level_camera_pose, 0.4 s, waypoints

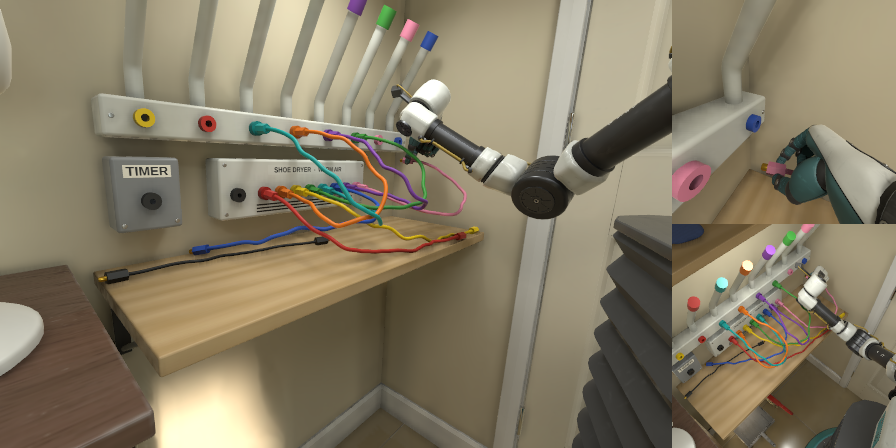R 219 0 961, -27 83 48, 66 -20 72, 3, tips 16 35 124, 20 60 125, 6 45 63, -10 43 56, -22 42 51. Base. Camera 979, 1 20 98, 100 -3 0
R555500490473583548566480572003t500500500i500500500m500500500r500500500l500500500 B500500500

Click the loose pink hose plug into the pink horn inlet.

R542487479482584551563470572000t506536482i503465480
